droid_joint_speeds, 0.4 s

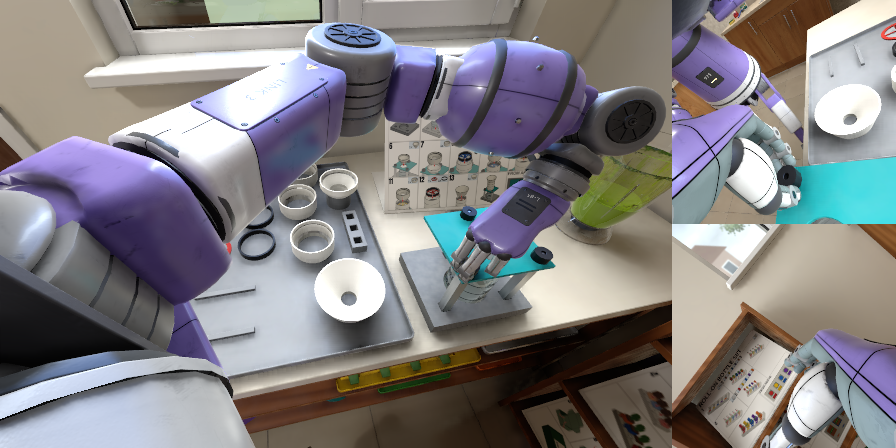R joints -38 16 4 130 66 41 43, 264 -315 94, 98 21 0, 21 -98 0, 96, tips 15 -12 123, 21 106 124, 4 106 125, -13 107 122. L joints 122 25 -99 79 123 -107 -127, 456 107 168, 0 0 -100, 100 -5 0, 20, tips 15 -28 124, 24 -63 126, 7 -63 126, -10 -43 56. Torso joints 400. Base. Head 50 46. Camera 148 61 501, 45 53 -72, 76 -65 0

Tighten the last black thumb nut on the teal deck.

[-0.01, 0.00, 0.01, 0.01, 0.00, 0.00, 0.00, 0.00, 0.000, 0.000, 0.000, 0.000, 0.000, 0.000, 0.000, 0.000, 0.000, 0.000, 0.000, 0.000, 0.04, 0.55, -0.02, 0.37, 0.31, 0.97, 1.47, 0.73, -0.001, 0.015, 0.001, 0.001, -0.013, 0.000, 0.000, -0.010, 0.001, 0.000, 0.000, 0.000, -0.004, 0.000, 0.000, 0.000, 0.00, 0.00]
